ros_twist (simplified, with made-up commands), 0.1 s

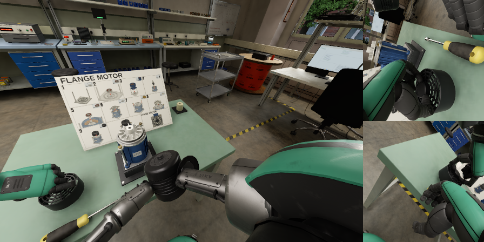R 266 196 30, 2 -9 -100, 99 16 1, 48, tips 15 15 124, 21 78 125, 4 78 125, -13 79 121, -27 81 109. L 462 152 63, 39 -12 -91, 31 95 0, 18, tips 17 -23 107, 17 -68 108, 7 -45 63, -10 -41 56, -22 -42 51. Base. Head -33 32. Camera 137 -49 490, 62 -47 -63, -55 -83 8

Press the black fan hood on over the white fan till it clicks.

right_twist: {linear: {x: 0.000, y: 0.000, z: 0.000}, angular: {x: 0.00, y: 0.00, z: 0.00}}
right_gripper: {position: 0.048}
right_thumb: {thumb_x: 0.000, thumb_y: 0.000, thumb_z: 0.000}
right_index: {index_x: 0.000, index_y: 0.000, index_z: 0.000}
right_middle: {middle_x: 0.000, middle_y: 0.000, middle_z: 0.000}
right_ring: {ring_x: 0.000, ring_y: 0.000, ring_z: 0.000}
right_little: {little_x: 0.000, little_y: 0.000, little_z: 0.000}
left_twist: {linear: {x: 0.000, y: 0.000, z: 0.000}, angular: {x: 0.00, y: 0.00, z: 0.00}}
left_gripper: {position: 0.003}
left_thumb: {thumb_x: 0.000, thumb_y: 0.000, thumb_z: 0.000}
left_index: {index_x: 0.000, index_y: 0.000, index_z: 0.000}
left_middle: {middle_x: 0.000, middle_y: 0.000, middle_z: 0.000}
left_ring: {ring_x: 0.001, ring_y: -0.024, ring_z: -0.012}
left_little: {little_x: 0.000, little_y: 0.000, little_z: 0.000}
cmd_vel: {linear: {x: 0.000, y: 0.000}, angular: {z: 0.00}}
head: {pan: 0.00, tilt: 0.00}
